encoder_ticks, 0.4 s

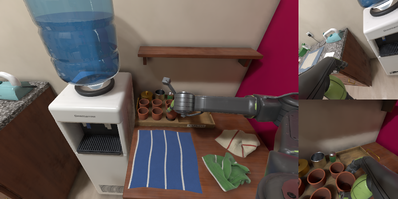R joints 72 72 -83 121 -148 86 -39, 496 -383 104, 51 12 -85, 24 -97 0, 46, tips 15 15 124, 24 77 125, 6 75 125, -10 43 56, -22 42 51. L joints 64 62 -31 125 69 -103 47, 427 283 255, 0 0 -100, -100 0 0, 96, tips 15 12 123, 21 -106 124, 4 -106 125, -13 -107 122, -28 -104 102. Torso joints 373. Base. Head -28 38. Camera 98 -41 555, 69 -37 -62, -47 -88 0
2862,2868,1105,3422,366,3027,1599,46,15,15,124,24,77,125,6,75,125,-10,43,56,-22,42,51,2772,2753,1699,3475,2831,873,2579,96,15,12,123,21,-106,124,4,-106,125,-13,-107,122,-28,-104,102,373,0,0,2048,1730,2481

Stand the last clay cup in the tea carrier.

2850,2865,1099,3418,353,3019,1608,32,16,32,121,23,67,123,6,66,123,-10,43,56,-21,42,51,2772,2753,1699,3475,2831,873,2579,96,15,12,123,21,-106,124,4,-106,125,-13,-107,122,-28,-104,102,373,0,0,2048,1730,2482
